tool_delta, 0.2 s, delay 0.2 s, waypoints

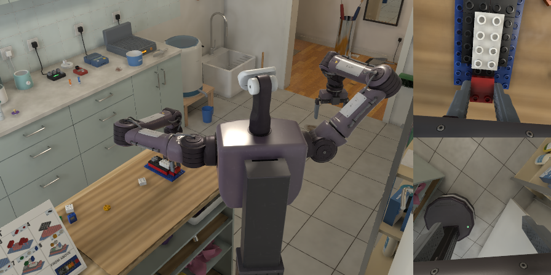R 527 935 1527, 0 100 0, 100 0 5, 110. L -170 1209 1516, -1 100 0, 62 1 78, 30. Base. Camera 1270, -1 56 83, 100 2 0

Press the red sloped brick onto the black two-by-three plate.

R501500500500500500500 L500500499499500500514 B500500500
